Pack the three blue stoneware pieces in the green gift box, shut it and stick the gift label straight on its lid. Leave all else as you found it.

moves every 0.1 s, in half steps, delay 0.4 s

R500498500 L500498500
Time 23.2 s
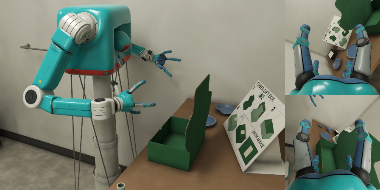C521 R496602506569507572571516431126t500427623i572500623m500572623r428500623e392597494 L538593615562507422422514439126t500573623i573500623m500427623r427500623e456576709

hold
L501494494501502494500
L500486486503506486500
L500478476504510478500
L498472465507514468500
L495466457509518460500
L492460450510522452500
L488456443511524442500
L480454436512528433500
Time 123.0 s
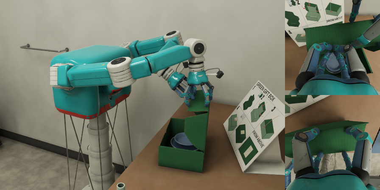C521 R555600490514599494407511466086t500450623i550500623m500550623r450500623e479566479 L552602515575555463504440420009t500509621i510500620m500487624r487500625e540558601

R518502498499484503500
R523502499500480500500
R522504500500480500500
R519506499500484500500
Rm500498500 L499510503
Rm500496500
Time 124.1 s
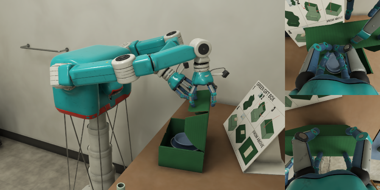C521 R559600490513599496413510451090t500450623i550500623m500554623r449500623e483565486 L552602515575555463504441420009t500509621i510500620m500487624r487500625e540558601

Rm500492501r503500501
L500498500500500500500
Rm500491501
Rm500491501r503500501
Rm500490501
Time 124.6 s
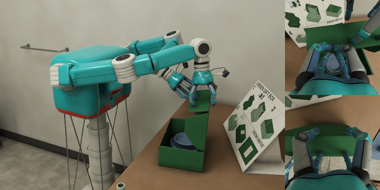C521 R559600490513599496413509451089t500450623i550500623m500553623r449500623e483565487 L552602515576553463503440420008t500509621i510500620m500487624r487500624e540558601

Rr504500500 Li487500494r516500489
Rm500490501 Lt500497498i493500497m500508495r508500495
Lt500501500i500500501m500499500r499500500
R504508499501498497500 Lt500502500i502500500m500498500r498500500
Rm500490501 Lt500503500i503500500m500497500r497500500
Lt500504500i504500500m500497499r497500499
Lt500505501i505500501m500496499r495500499
Rr499500500 Lt500505502m500497498r496500499
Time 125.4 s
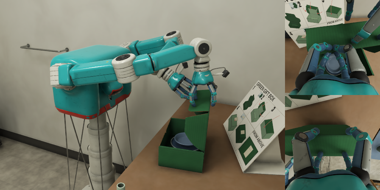C521 R559600490513599496413509451087t500450623i550500623m500551623r450500623e483565487 L553602515577552463502439420009t500509621i510500620m500487624r487500624e540558600

R502504503m500493500r498500500 Lt500505502i503500502m500499498r498500499
Lr500500499
Rm500496500r498500500 Li502500501m500502498
Rm500498500 Lm500502499r501500500
Rm500499500 Lm500502500
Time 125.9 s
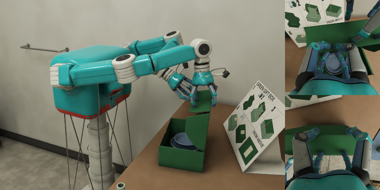C521 R560600489513599496414509450084t500450623i550500623m500548624r453500623e483565487 L552602515576553463503440420020t500514622i515500621m500480625r482500624e540558601

Rm500501500
L497502502502496503500
Rm500502500 L491510504504492509500
Rm500502500 L481510508504486509500
Rm500503501 L474502515502478503500
L467492533502480499500
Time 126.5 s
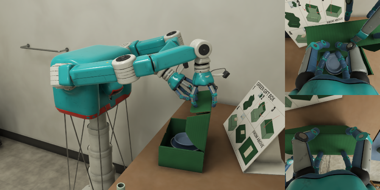C521 R560601490514599496414510450082t500450623i550500623m500545623r451500623e482565486 L553602515576553463503440420023t500518623i518500623m500481623r481500623e540558601

Rm500503501 L464484554502486499500
Rm500503500 L473478574
Rm500503500 L486478585
L501478589
L518480590
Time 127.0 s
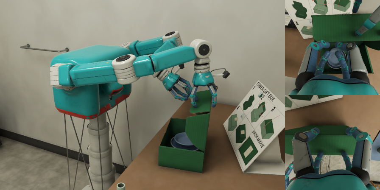C521 R560601490514599496414510450084t500450623i550500623m500547623r451500623e482565486 L547603519578557475517442420023t500518623i518500623m500482623r481500623e537558597

R496502501 L528482590500498500500
R488508504m500501500 L531482591
R476516507 L528482583
R462524509501498497500 L523484569e506488579
R452532511500498493500 L517488549
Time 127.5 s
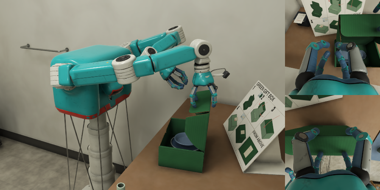C521 R560601490514599496414510450086t500450623i550500623m500550623r451500623e482565486 L546598544579557477519442421023t500518623i518500623m500482623r481500623e543553613

R447536512498500489500m500499500 L512490531
R450536512499500488500 L506494515
R456534511500500490500m500499500
R467526508500500493500 L500498500
R479516505498500494500m500498501
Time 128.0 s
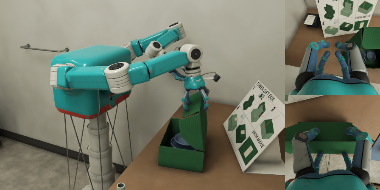C521 R551606492517598495415512449087t500450623i550500623m500551623r451500623e477570474 L553594562579557477520442421023t500518623i518500623m500482623r481500623e547550635

R489510502
Rm500498501
R497502499m500497500
hold
hold
